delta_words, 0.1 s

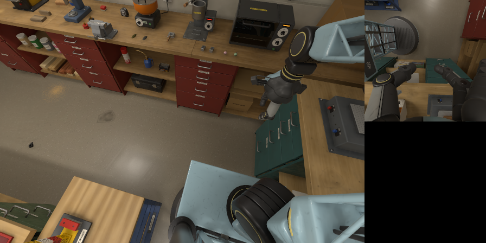R 325 521 349, 0 100 -1, 28 1 96, 44, tips 0 -35 176, 30 125 157, 0 33 178, -30 125 157. Base. Camera 1700, 0 87 49, 100 0 0

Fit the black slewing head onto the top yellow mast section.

R near 1 tipaway 0 open 1t500500500i500499500m500500500r500500500 B554500500
